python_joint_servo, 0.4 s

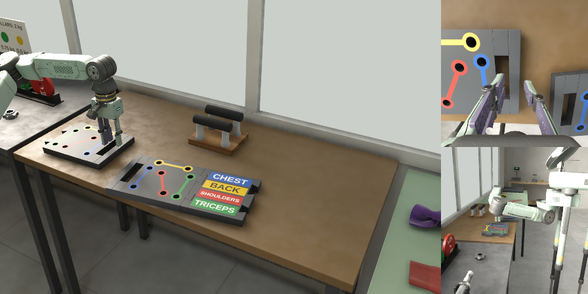R joints -40 103 75 117 71 97 91, 608 -148 63, 0 0 -100, 16 -99 0, 35. Torso joints 566. Base. Camera -165 -1138 791, 69 49 -53, 58 -81 -1
arm.servo_j([-0.696, 1.802, 1.311, 2.047, 1.245, 1.689, 1.583])
arm.gripper.move(0.035)
torso.move(0.566)
base.move(0.000, 0.000, 0.000)

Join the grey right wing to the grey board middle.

arm.servo_j([-0.698, 1.792, 1.326, 2.056, 1.260, 1.679, 1.582])
